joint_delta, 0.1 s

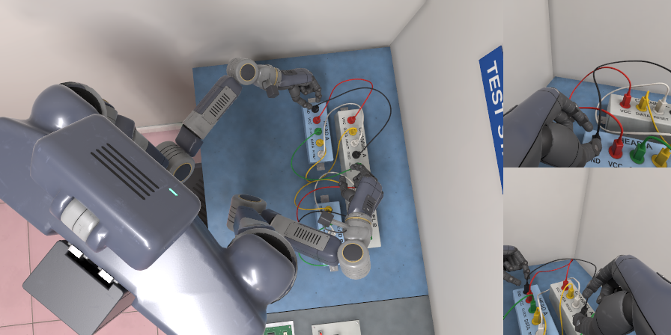R joints -43 16 106 125 50 -107 -33, 372 -280 1014, 31 47 -83, 95 -8 32, 12, tips 15 28 124, 15 66 125, 7 44 74, -10 40 66, -21 39 60. L joints -64 25 63 81 33 -61 -18, 500 -90 899, -10 -69 -72, -95 29 -15, 4, tips 19 -35 124, 16 -64 126, 6 -45 63, -10 -43 57, -22 -42 51. Torso joints 645. Base. Camera 148 -143 2012, 9 7 -99, 61 -79 0

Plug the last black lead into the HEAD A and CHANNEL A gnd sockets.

R511418572521598467485501t500499500i500499500m500500500r500500500l500500500 L505505481553472467497508t498507501i499498500m500500505r500502506l501502505 B500500500
